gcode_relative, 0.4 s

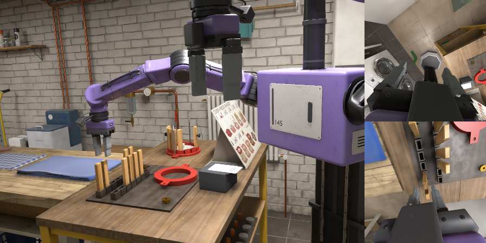R 582 -499 169, 0 0 -100, -65 76 0, 32. L 537 211 436, 0 0 -100, 0 -100 0, 94. Base. Camera 849 698 494, -44 -88 -19, -89 46 -6

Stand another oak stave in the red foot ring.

T1 G91 G1 X0.7 Y0.1 Z-32.8 A0.5 B0.0 C0.0 S31.8
